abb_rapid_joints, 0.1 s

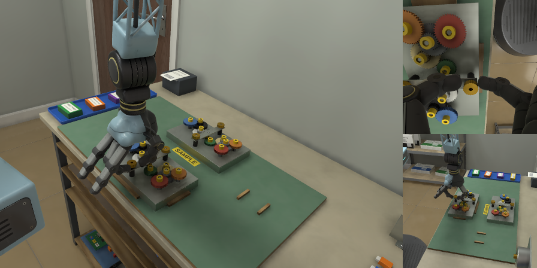R joints 14 40 21 136 -68 14 -94, 491 41 73, 1 0 -100, -96 27 -1, 24, tips 0 -25 157, 30 120 161, 0 23 160, -30 125 156. Torso joints 556. Camera 47 -420 596, 72 44 -54, 57 -82 10
MoveAbsJ [13.5,40.0,20.8,136.2,-68.3,14.1,-94.3], vmax, fine, tool0;
g_MoveTo 24.4;
Set_thumb [0.0,-25.0,157.0];
Set_index [30.3,120.3,161.0];
Set_middle [0.0,22.7,159.9];
Set_ring [-30.3,125.3,156.0];
Set_torso [555.8];

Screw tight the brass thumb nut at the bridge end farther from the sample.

MoveAbsJ [13.6,40.7,22.4,134.7,-66.5,15.7,-95.1], vmax, fine, tool0;
g_MoveTo 24.5;
Set_thumb [0.0,-25.2,157.3];
Set_index [30.3,123.9,157.2];
Set_middle [0.0,22.9,160.2];
